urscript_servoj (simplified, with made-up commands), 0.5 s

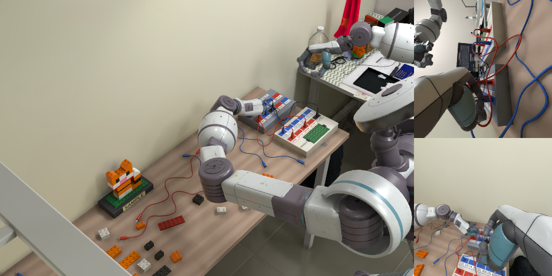R joints 81 91 -48 115 107 -46 30, 634 -399 273, 0 57 -82, 100 1 0, 6, tips 24 39 134, 26 78 135, 9 54 92. L joints 102 10 -88 65 -44 38 51, 825 -288 67, 50 -61 -61, 70 70 -12, 0, tips 22 -49 131, 28 -67 135, 9 -54 82. Torso joints 422. Camera -244 1157 1560, 50 -54 -68, -74 -67 -1
right: servoj([1.4182, 1.5907, -0.8462, 2.0021, 1.8685, -0.8039, 0.5211])
right: rq_move(242)
right: set_thumb([0.024, 0.039, 0.134])
right: set_index([0.026, 0.078, 0.135])
right: set_middle([0.009, 0.054, 0.092])
left: servoj([1.7848, 0.1799, -1.5409, 1.1424, -0.7736, 0.6589, 0.8875])
left: rq_move(255)
left: set_thumb([0.022, -0.049, 0.131])
left: set_index([0.028, -0.067, 0.135])
left: set_middle([0.009, -0.054, 0.082])
set_torso([0.422])

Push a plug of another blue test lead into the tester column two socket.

right: servoj([1.4197, 1.5905, -0.8446, 2.0021, 1.8686, -0.8058, 0.5221])
right: rq_move(241)
right: set_thumb([0.024, 0.040, 0.134])
right: set_index([0.026, 0.077, 0.135])
left: servoj([1.7914, 0.1841, -1.5430, 1.1524, -0.7773, 0.6549, 0.8933])
left: rq_move(254)
left: set_thumb([0.026, -0.059, 0.127])
left: set_index([0.030, -0.056, 0.128])
left: set_middle([0.009, -0.055, 0.080])
